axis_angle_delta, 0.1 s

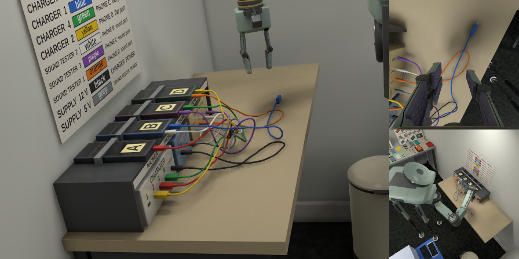R 598 115 947, 0 0 -100, -45 -89 0, 42. Base. Camera -564 892 1360, 83 -40 -38, -49 -86 -17

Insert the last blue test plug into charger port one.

position: 1.6 -3.6 -3.0; rotation: 0.00 0.00 -1.00 10.5
